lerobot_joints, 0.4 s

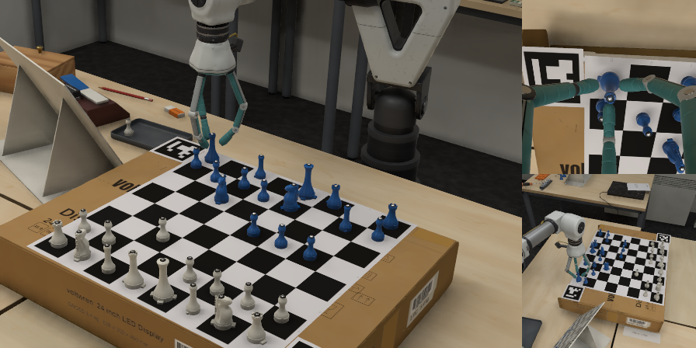R joints 119 61 -108 129 99 -85 14, 494 -244 150, 0 0 -100, 61 79 0, 27, tips 0 -20 199, 17 10 199, -17 10 199. Torso joints 253. Base. Camera 1760 398 815, -82 -35 -46, -41 91 4
{"j1.pos": 119.2, "j2.pos": 61.2, "j3.pos": -107.6, "j4.pos": 129.4, "j5.pos": 99.1, "j6.pos": -85.0, "j7.pos": 13.9, "grip.pos": 16, "thumb_x.pos": 0.0, "thumb_y.pos": -20.2, "thumb_z.pos": 199.2, "index_x.pos": 17.4, "index_y.pos": 10.5, "index_z.pos": 199.2, "middle_x.pos": -17.2, "middle_y.pos": 10.0, "middle_z.pos": 199.3, "t1.pos": 252.5, "forward.pos": 0.0, "left.pos": 0.0, "turn_left.pos": 0.0}

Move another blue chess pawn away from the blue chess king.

{"j1.pos": 120.5, "j2.pos": 61.0, "j3.pos": -106.3, "j4.pos": 128.5, "j5.pos": 101.2, "j6.pos": -86.6, "j7.pos": 13.3, "grip.pos": 15, "thumb_x.pos": 0.0, "thumb_y.pos": -20.5, "thumb_z.pos": 199.2, "index_x.pos": 17.3, "index_y.pos": 10.3, "index_z.pos": 199.2, "middle_x.pos": -17.5, "middle_y.pos": 10.3, "middle_z.pos": 199.3, "t1.pos": 252.6, "forward.pos": 0.0, "left.pos": 0.0, "turn_left.pos": 0.0}
